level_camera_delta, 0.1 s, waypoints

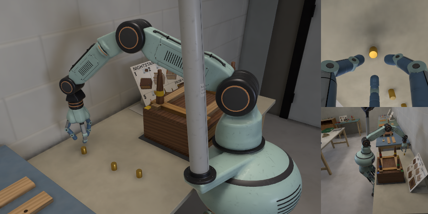R -350 670 998, 1 100 0, 100 -1 4, 43, tips 0 -29 146, 25 14 147, -26 15 146. Base. Camera 752, -1 47 88, 100 1 0

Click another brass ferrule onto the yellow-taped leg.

R499503499500500500501t500500500i500500500m500500500 B500501500
